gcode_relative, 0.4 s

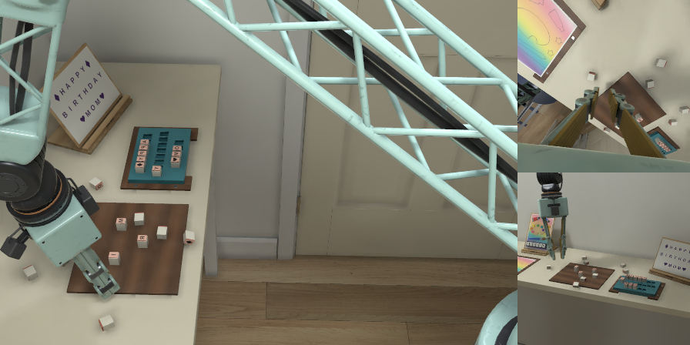R 678 -292 74, -18 -16 -97, 61 -79 2, 26. Base. Camera 406 424 1035, 1 -71 -70, -100 -2 1

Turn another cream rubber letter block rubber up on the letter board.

G91 G1 X1.3 Y40.7 Z-10.2 A-0.6 B0.9 C-5.0 S26.0
